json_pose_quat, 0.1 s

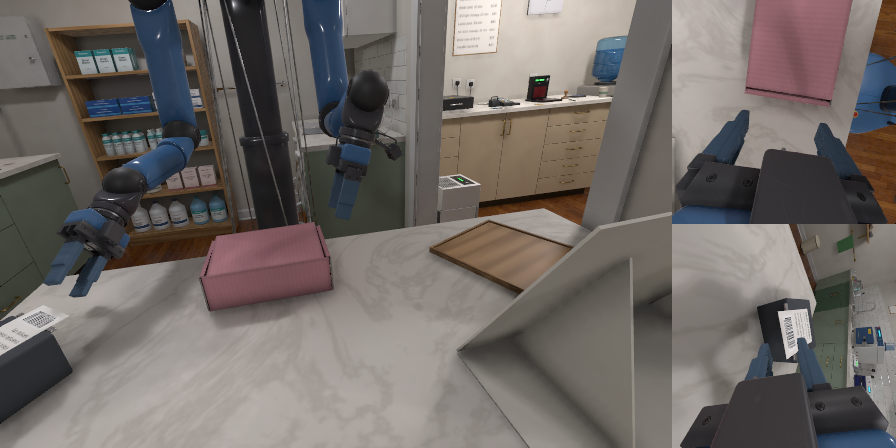R 602 -312 98, 85 -22 -48, 41 -29 87, 35. L 516 160 137, 14 -34 -93, -99 0 -15, 88. Base. Camera 1132 72 378, -91 12 -41, 16 98 -8
{"right": {"position": [0.602, -0.312, 0.098], "rotation": [0.374, 0.723, 0.464, 0.349], "gripper": 0.035}, "left": {"position": [0.516, 0.160, 0.137], "rotation": [0.067, 0.686, -0.703, 0.174], "gripper": 0.088}, "base": [0.000, 0.000, 0.000]}

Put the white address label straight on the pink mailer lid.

{"right": {"position": [0.607, -0.314, 0.096]}, "left": {"position": [0.517, 0.160, 0.136]}}
